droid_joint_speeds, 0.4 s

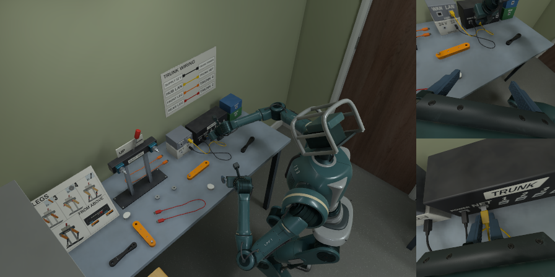R joints 81 37 -94 76 -133 65 75, 664 -276 49, 58 -24 -78, -39 -92 0, 16. L joints 35 35 -36 134 -124 78 2, 399 41 146, 40 -65 -64, -88 -46 -8, 110. Torso joints 296. Base. Camera 114 1048 1443, 28 -66 -70, -92 -38 -1

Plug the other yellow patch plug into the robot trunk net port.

[-0.01, -0.07, 0.02, -0.19, 0.05, -0.07, -0.11, 1.00, 0.00, 0.00, 0.00, -0.01, 0.00, 0.00, 0.00, 0.00, 0.000, 0.000, 0.000, 0.000]
